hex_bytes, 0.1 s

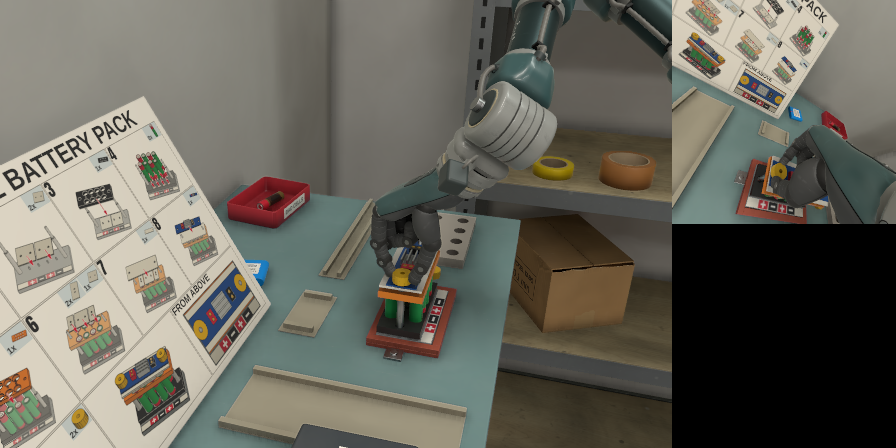R 82 413 720, 0 100 0, -86 0 51, 8, tips 16 31 124, 15 63 125, 6 45 63, -10 43 56, -22 42 51. Base. Camera 517, 0 44 90, 100 0 0

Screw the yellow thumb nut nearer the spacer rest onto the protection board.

8008008007F47F9A41FFF800800800800800800800800800800800800800800800800800800
